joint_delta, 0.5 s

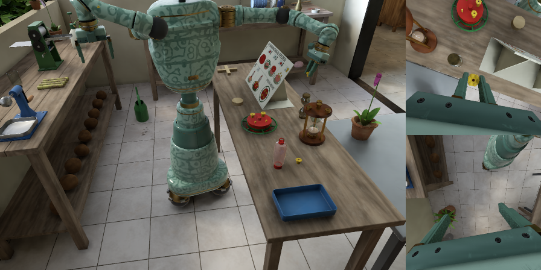R joints 102 -14 65 112 12 145 19, 307 -453 446, 0 0 -100, 0 100 0, 110. L joints 87 79 -93 65 -101 106 -142, 395 567 228, -2 -35 -94, -100 5 0, 23. Torso joints 438. Base. Camera 1543 -360 845, -78 22 -58, 31 95 -5

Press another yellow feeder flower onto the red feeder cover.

L488361513494484487520477 B500500500
